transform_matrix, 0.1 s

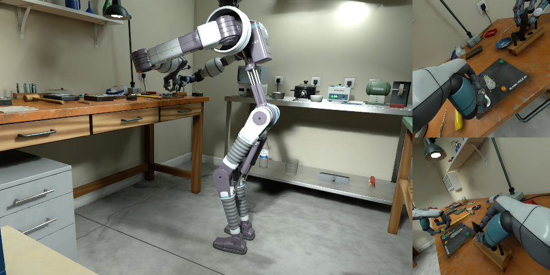R 707 -432 995, -21 81 -54, 89 39 23, 3, tips 22 43 152, 24 76 154, 9 55 79. L 639 -160 953, 5 -1 -100, -97 24 -5, 4, tips 24 -40 133, 27 -73 136, 9 -56 79. Base. Camera -545 1629 1069, 43 -88 -21, -90 -44 4
right matrix: -0.404 0.889 -0.215 0.707 0.433 0.393 0.811 -0.432 0.805 0.235 -0.544 0.995; gripper: 0.003; thumb: 0.022 0.043 0.152; index: 0.024 0.076 0.154; middle: 0.009 0.055 0.079
left matrix: -0.238 -0.970 0.045 0.639 -0.971 0.237 -0.015 -0.160 0.003 -0.047 -0.999 0.953; gripper: 0.004; thumb: 0.024 -0.040 0.133; index: 0.027 -0.073 0.136; middle: 0.009 -0.056 0.079
base: 0.000 0.000 0.000

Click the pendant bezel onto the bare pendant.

right matrix: -0.404 0.889 -0.215 0.707 0.437 0.394 0.809 -0.432 0.804 0.233 -0.548 0.995; gripper: 0.000; thumb: 0.027 0.073 0.140; index: 0.030 0.045 0.141
left matrix: -0.238 -0.970 0.045 0.639 -0.971 0.237 -0.015 -0.160 0.004 -0.047 -0.999 0.953; gripper: 0.000; thumb: 0.025 -0.044 0.131; index: 0.028 -0.069 0.134
